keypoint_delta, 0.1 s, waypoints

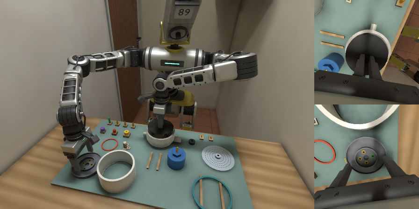R -285 523 430, 0 100 0, -16 0 -99, 83. L 21 470 582, 0 100 -1, 20 1 98, 12. Base. Camera 583, 0 53 85, 100 -1 0

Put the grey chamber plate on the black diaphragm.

R500500501501500498500499499 L500514503499501497501501506 B500500500
